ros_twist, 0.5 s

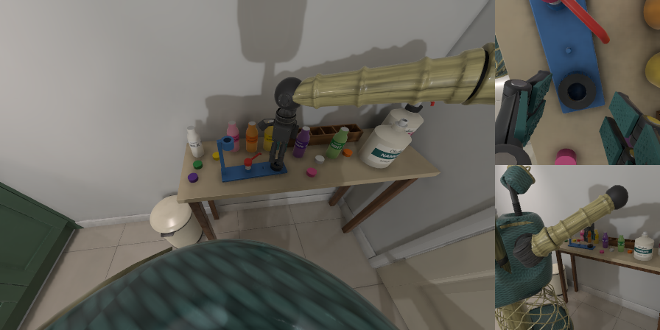R 574 157 89, -1 0 -100, 99 17 -1, 65. Base. Camera 119 38 537, 58 32 -75, 49 -87 0

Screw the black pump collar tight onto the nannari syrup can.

twist: {linear: {x: 0.001, y: -0.001, z: -0.022}, angular: {x: 0.00, y: 0.00, z: 0.00}}
gripper: {position: 0.065}
cmd_vel: {linear: {x: 0.000, y: 0.000}, angular: {z: 0.000}}
